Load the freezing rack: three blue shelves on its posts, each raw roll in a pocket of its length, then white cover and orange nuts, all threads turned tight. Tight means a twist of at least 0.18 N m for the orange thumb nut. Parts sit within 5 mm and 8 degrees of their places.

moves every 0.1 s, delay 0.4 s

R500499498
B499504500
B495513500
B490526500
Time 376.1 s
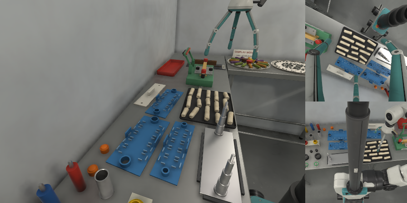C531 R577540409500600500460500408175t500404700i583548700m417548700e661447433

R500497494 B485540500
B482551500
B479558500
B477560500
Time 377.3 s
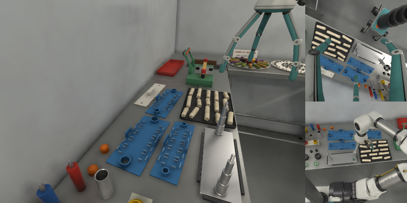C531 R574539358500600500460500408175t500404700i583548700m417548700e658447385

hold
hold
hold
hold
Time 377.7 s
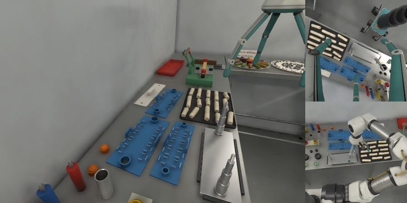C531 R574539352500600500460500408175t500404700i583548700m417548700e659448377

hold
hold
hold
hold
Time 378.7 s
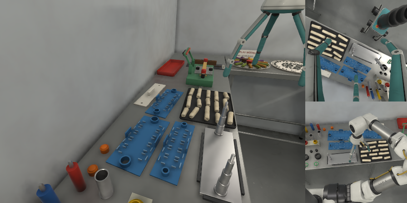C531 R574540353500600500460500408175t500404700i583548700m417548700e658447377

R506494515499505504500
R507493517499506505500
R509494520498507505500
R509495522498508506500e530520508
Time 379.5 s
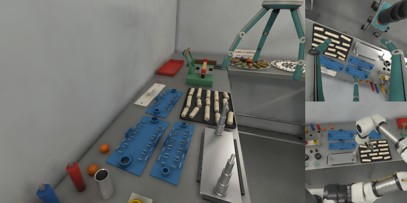C531 R576537360494600498453495412175t500404700i583548700m417548700e667452380

R511504522495508508500
R508507520494507508500e527546515
R506509517493506507500e522549517
R502512515493505507500e517553518
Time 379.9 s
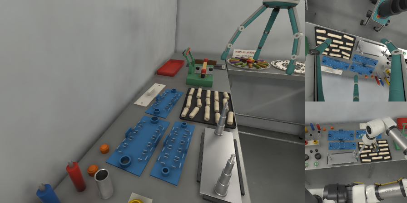C531 R579537369486599495445488417175t500404700i583548700m417548700e678461383

R499514511493504507500e512555518
R494517507493503507500e507556518
R489518503493501506500e499555519
R484518498493499505500e492554520
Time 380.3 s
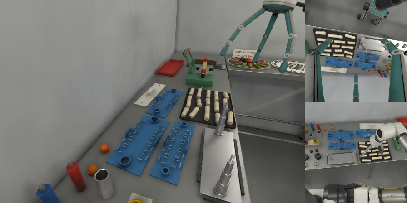C531 R581539376476596489440476424175t500404700i583548700m417548700e688475388

R479518493493497505500e482552520
R474517489494496504500e477549520
R470516484496495504500e470542520
R467513480497493503500
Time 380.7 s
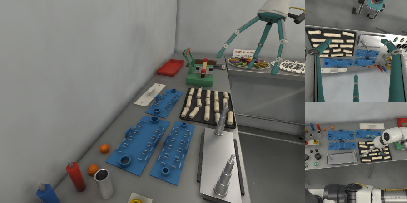C531 R579545379467592481440463429175t500404700i583548700m417548700e689498396

R464511477499492502500e459530517
R464509474499491500500e453522516
R463509472500490498500e447515514
R463507470501489497500e444508512
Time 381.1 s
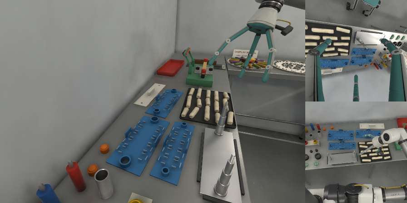C531 R571550376464589473444456430175t500404700i583548700m417548700e682510401

R465505470503489495500e440500509
R468504470504490492500e441494507
R472502472506491490500e439487503
R475501474508492489500e441482500
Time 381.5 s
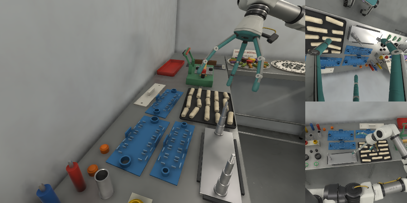C531 R560554368466588468452454425175t500404700i583548700m417548700e666519406

R477498478510493489500e443476496
R480496482512494489500e448470493
R483494486513495490500e453467490
R485492489515496490500e458465488
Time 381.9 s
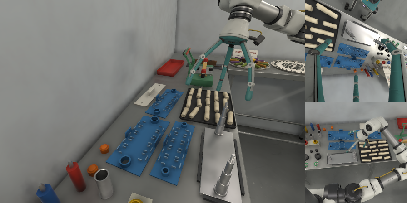C531 R549556358478592468458461418175t500404700i583548700m417548700e645518408

R487491493515497491500e460464485
R489489496516498492500e465464484
R491488499516499493500e472465484
R492486501515500494500e476466483
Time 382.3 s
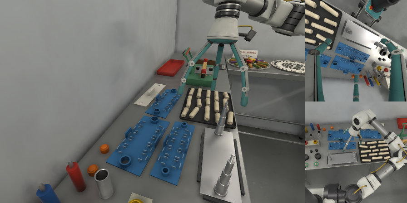C531 R543556352492597479461477411175t500404700i583548700m417548700e625509406

R494486502515500495500e479469483
R495487503513501495500e482473484
R496488503512501496500e487476486
R497487503510501497500e490478487
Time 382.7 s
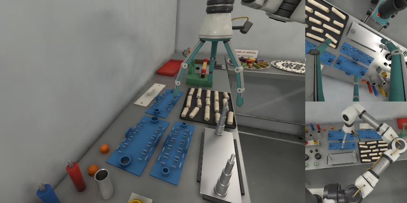C531 R539554352502600496462497408175t500404700i583548700m417548700e613497400

R499489502509501498500e493481489
R499491502507501499500
R499494501505501499500
hold
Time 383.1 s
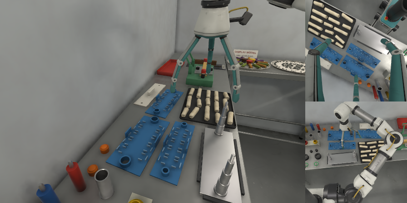C531 R538550354508599512462514409175t500404700i583548700m417548700e606486394

hold
hold
hold
hold
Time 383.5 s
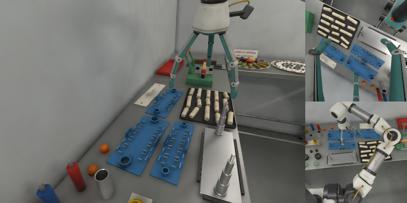C531 R537546356510597520461523411175t500404700i583548700m417548700e604481391

R501498498
R501498497
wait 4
R495498499t500505500i496498500m504498500e499497498
R489499499t500510500i491495500m509495500e495493494
